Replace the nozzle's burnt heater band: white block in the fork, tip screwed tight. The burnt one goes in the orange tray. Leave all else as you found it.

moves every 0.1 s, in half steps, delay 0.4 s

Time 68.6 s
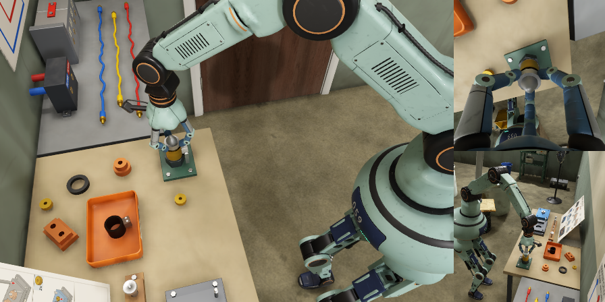C552 R465677393500600500582500557031t500477646i520512646m480513645e534566370

R503500499500484500500t500496500i504502500m497503500
R500500500500446500500t500494500i506504500m495503500
R500500500500406500500t500494500
R500500500500390500500t500496500
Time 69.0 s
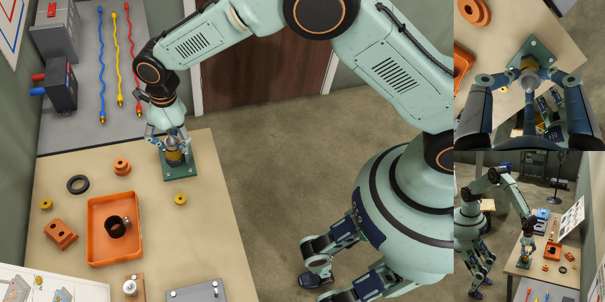C552 R465677393500600500591500542036t500474646i523512646m478514646e534566370

R500500500500386500500t500499500i501501500m498500500
R500500500500384500500
R500500500500382500500
R500500500500384500500
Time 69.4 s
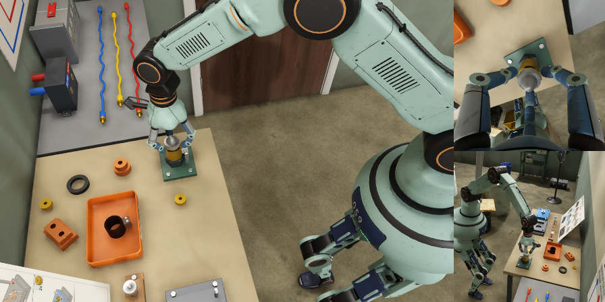C552 R465677393500600500542500591049t500467646i528516646m473517646e534566370

R500500500500386500500
R500500500500384500500
R500500500500384500500
R500500500500382500500
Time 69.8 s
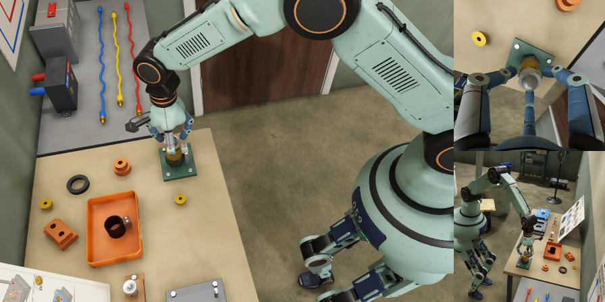C552 R465677393500600500466500594049t500468646i528516646m472516646e534566370

R500500500500384500500
R500500500500384500500
R500500500500384500500
R500500500500382500500
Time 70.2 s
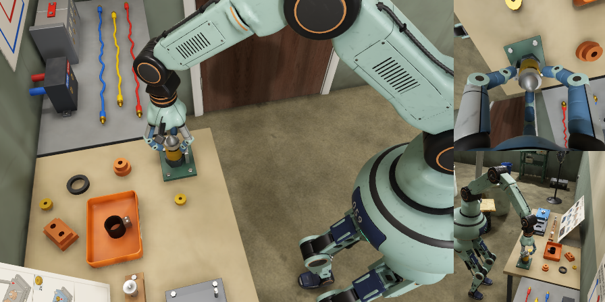C552 R465677393500600500403500523049t500468646i528516646m472516646e534566370

R500500500500384500500
R500500500500384500500
R500500500502384501500
R500500500502384501500
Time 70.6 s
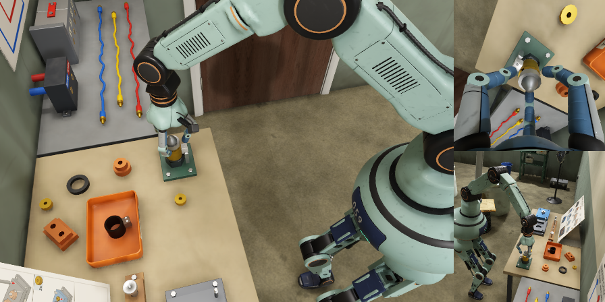C552 R465677393500600500414500449049t500468646i528516646m472516646e534566370

R500500500500384500500
R500500500500384500500
R500500500500384500500t500504500i496498500m503498500
R500500500500384500500
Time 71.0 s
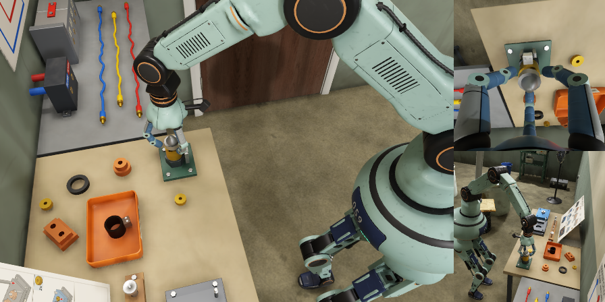C552 R465677393500600500484500401049t500468646i528516646m472516646e534566370

R500500500500392500500t500504500
R500500500502432501500t500504500i496498500m503498500
Rt500504500i497498500m503498500
Rt500504500i497498500
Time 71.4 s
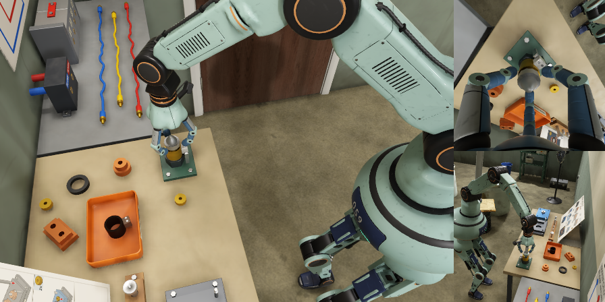C552 R465677393500600500573499432043t500471646i525515646m474515646e534566370

Rt500499500i497498500m503498500
R500500500498508499500i496498500m499500500
R500500500498548499500t500508497i492495497m508495497
R500500500500594500500t500522491i476486486m524486487
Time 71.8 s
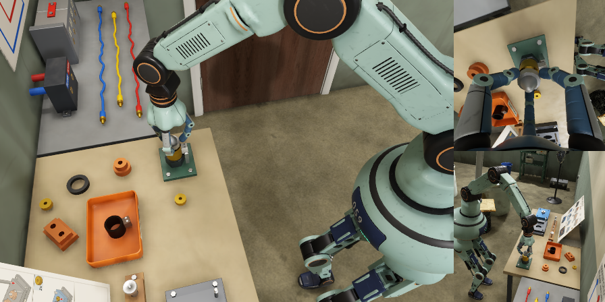C552 R465677393500600500585500447037t500474647i522513646m477514646e534566370

R500500500500614500500t500532483i465480473m536479474
R500500500500616500500t500534480i461478468m539477469
R500500500500618500500
R500498500500618500500
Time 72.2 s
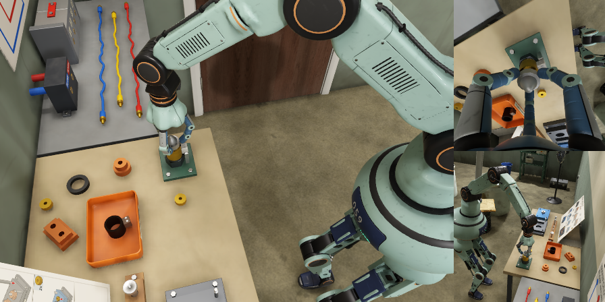C552 R465677393500600500561500420034t500475646i521511646m478513646e534566370

R500498500500618500500
R500498500500618500500t500532481i461479468m537476469
R500498500500618500500
R500498500498616499500
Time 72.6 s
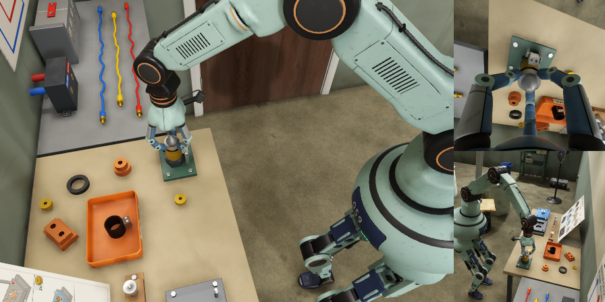C552 R465677393500600500466500406032t500476645i521511646m480514645e534566370

R500498500498616499500
R499498502500616500500
R501498503500618500500
R502498501500618500500
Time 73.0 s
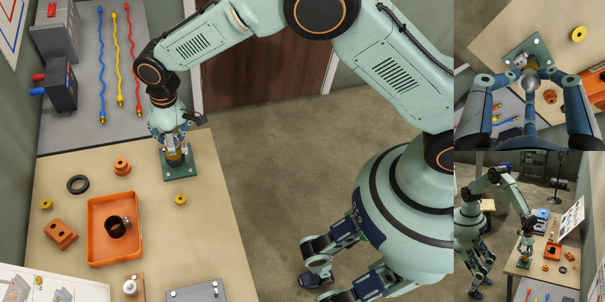C552 R465677393500600500410500456032t500476645i520511646m480514645e534566370

R502498501500618500500
R502498501500618500500
R502498501500618500500i460480468m537476470
R502498501500618500500
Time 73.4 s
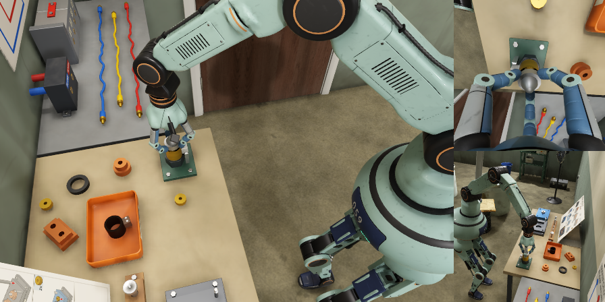C552 R465677393500600500414500552032t500476645i521511646m480514645e534566370

R502498501500618500500
R502498501500618500500
R504498502500618500500
R504498502500618500500
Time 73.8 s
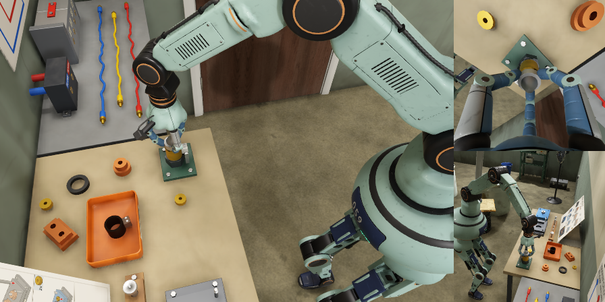C552 R465677393500600500475500597032t500476645i520511646m480513645e534566370

R502498501500618500500
R503498499500610500500t500525487i468484479m530481480
R503498499500566500500t500509497i488494495m511493495
Rt500499500i501500500m499500500
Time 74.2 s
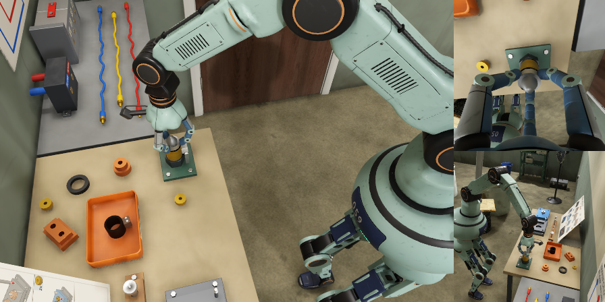C552 R465678393500600500568500574032t500476645i520512646m479513645e533566370

R503498499500498500500t500497500i502501500m498501500
R503498499500484500500t500496500i504503500m496502500
R500500500500448500500t500494500i505504500m495503500
R500500500500410500500t500494500i506504500m495502501
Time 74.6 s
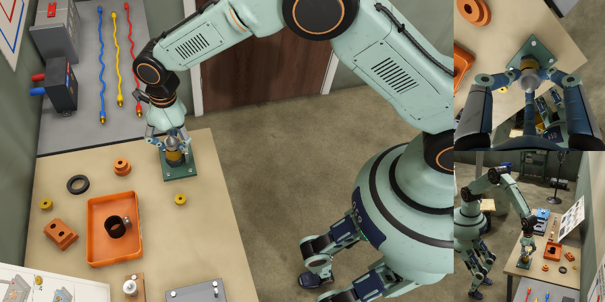C552 R465677393500600500591500541034t500475646i521512646m479514646e534566370

R500500500500392500500t500497500i504502500
R500500500500390500500i501501500
R500500500500388500500
R500500500500388500500
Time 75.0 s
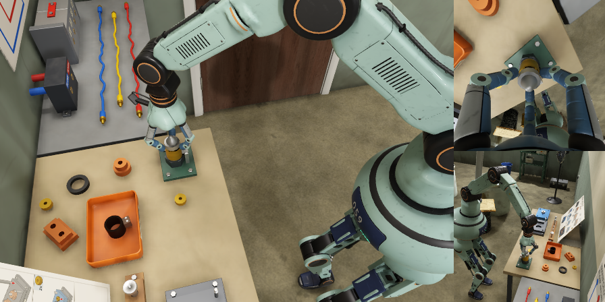C552 R465677393500600500569500572046t500468646i527515646m474516646e534566370

R500500500500388500500
R500500500500388500500
R500500500500388500500
R500500500500390500500
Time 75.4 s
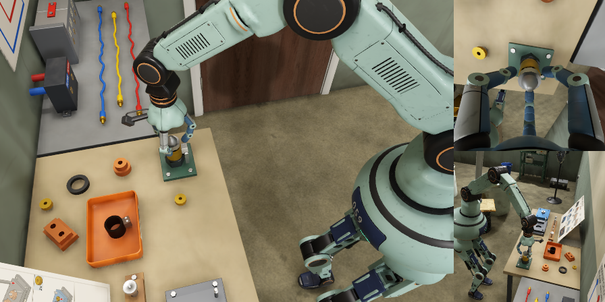C552 R465677393500600500482500598048t500468646i528516646m472516647e534566370

R500500500500388500500
R500500500500388500500
R499500502500388500500
R499500502500390500500
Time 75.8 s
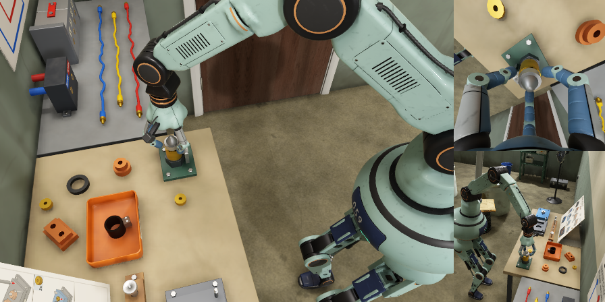C552 R465677393500600500420500560048t500468646i528516646m472516647e534566370

R500500500500390500500
R501500498500388500500
R500500500500388500500
R500500500500388500500
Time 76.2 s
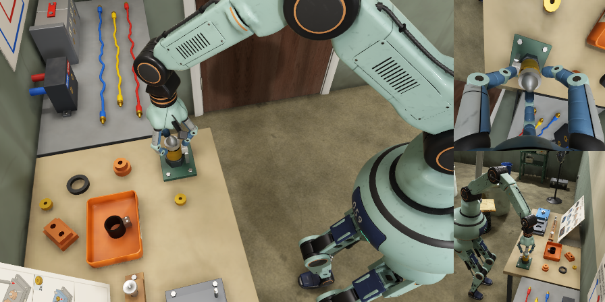C552 R465677393500600500404500471048t500468646i528516646m472516647e534566370

R500500500502388501500
R500500500502388501500t500504500i497498500m504497500
R500500500500388500500
R500500500500396500500i497498500m504497500
